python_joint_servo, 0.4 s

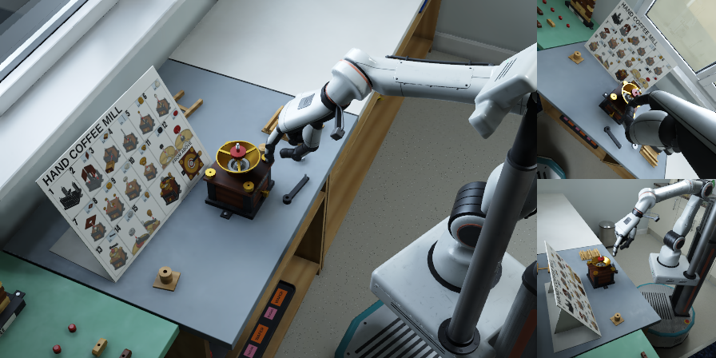R joints -29 -24 125 -21 59 -18, 407 189 176, -7 -17 -98, 85 51 -15, 0, tips 46 111 134, 41 156 172, 7 58 91, -14 53 83, -31 53 77. Torso joints 346. Base. Camera -442 979 1389, 52 -42 -74, -63 -78 -1
arm.servo_j([-0.505, -0.418, 2.181, -0.366, 1.032, -0.320])
arm.gripper.move(0.000)
arm.move_thumb(0.046, 0.111, 0.134)
arm.move_index(0.041, 0.156, 0.172)
arm.move_middle(0.007, 0.058, 0.091)
arm.move_ring(-0.014, 0.053, 0.083)
arm.move_little(-0.031, 0.053, 0.077)
torso.move(0.346)
base.move(0.000, 0.000, 0.000)

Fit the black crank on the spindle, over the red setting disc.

arm.servo_j([-0.532, -0.410, 2.342, -0.481, 0.976, -0.141])
arm.move_little(-0.031, 0.054, 0.077)
